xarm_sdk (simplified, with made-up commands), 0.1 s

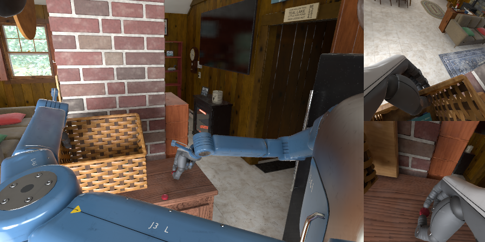R 664 -467 21, 36 15 -92, 42 -91 2, 11, tips 24 42 154, 25 87 156, 9 62 100, -14 57 89, -30 56 80. L 1020 -171 224, 15 -74 -66, -80 -49 36, 11, tips 21 -46 176, 30 -77 177, 5 -82 178, -18 -82 172, -40 -79 155. Camera 282 408 617, 35 -88 -32, -93 -37 2
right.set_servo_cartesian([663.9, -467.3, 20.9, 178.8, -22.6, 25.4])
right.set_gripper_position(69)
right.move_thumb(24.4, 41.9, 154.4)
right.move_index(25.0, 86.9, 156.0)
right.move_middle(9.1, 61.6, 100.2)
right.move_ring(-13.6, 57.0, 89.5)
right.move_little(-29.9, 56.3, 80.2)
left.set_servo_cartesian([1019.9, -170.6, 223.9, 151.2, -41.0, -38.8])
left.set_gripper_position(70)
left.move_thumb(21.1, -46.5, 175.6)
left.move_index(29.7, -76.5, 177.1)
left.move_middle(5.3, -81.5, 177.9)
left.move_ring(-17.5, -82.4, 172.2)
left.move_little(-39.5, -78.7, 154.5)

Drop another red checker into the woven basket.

right.set_servo_cartesian([664.6, -465.4, 58.4, 178.3, -22.5, 27.1])
right.set_gripper_position(46)
right.move_thumb(24.4, 44.8, 153.3)
right.move_index(25.0, 85.0, 156.0)
right.move_middle(9.1, 61.6, 96.4)
right.move_ring(-14.7, 58.0, 85.5)
right.move_little(-29.9, 57.3, 77.2)
left.set_servo_cartesian([1018.5, -169.6, 226.5, 148.7, -40.1, -37.1])
left.set_gripper_position(0)
left.move_thumb(27.8, -71.5, 168.3)
left.move_index(28.7, -63.1, 171.3)
left.move_middle(6.3, -67.6, 170.9)
left.move_ring(-16.6, -73.6, 168.5)
left.move_little(-39.7, -76.3, 153.9)
